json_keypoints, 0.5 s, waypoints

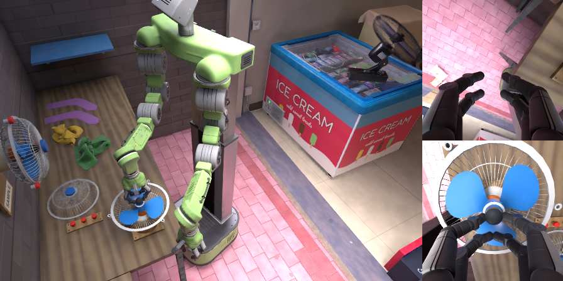R 437 105 183, 0 0 -100, 93 -37 0, 23, tips 18 -17 145, 18 22 146, -18 6 141, -18 -6 141. L 410 424 125, 0 -1 -100, 13 -99 0, 30, tips 18 23 147, 18 -23 147, -18 -23 146, -18 23 147. Base. Camera 717 860 1196, -51 -53 -68, -72 69 0
{"right": {"points": [437.4, 104.8, 302.8, 416.9, 112.8, 182.8, 457.0, 97.0, 182.7], "thumb": [17.9, -16.9, 144.7], "index": [18.4, 22.3, 146.0], "middle": [-18.4, 6.5, 140.6], "ring": [-18.4, -6.2, 140.7]}, "left": {"points": [410.3, 424.2, 244.6, 413.2, 398.9, 124.7, 406.7, 448.3, 124.4], "thumb": [18.4, 23.0, 146.6], "index": [18.4, -22.9, 146.7], "middle": [-18.4, -22.7, 146.2], "ring": [-18.4, 22.9, 146.8]}, "base": [0.0, 0.0, 0.000]}

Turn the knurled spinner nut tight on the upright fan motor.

{"right": {"points": [432.5, 110.1, 303.6, 421.2, 118.8, 183.6, 442.7, 101.6, 183.5], "thumb": [18.9, -4.0, 140.8], "index": [18.4, -2.5, 137.0], "middle": [-18.4, -2.3, 138.2], "ring": [-18.4, 2.6, 138.4]}, "left": {"points": [410.0, 424.4, 244.5, 413.0, 398.9, 124.7, 406.4, 448.7, 124.4], "thumb": [18.4, 23.2, 147.0], "index": [18.4, -23.2, 146.8], "middle": [-18.4, -23.0, 146.7], "ring": [-18.4, 23.1, 147.1]}, "base": [-0.1, 0.0, 0.000]}
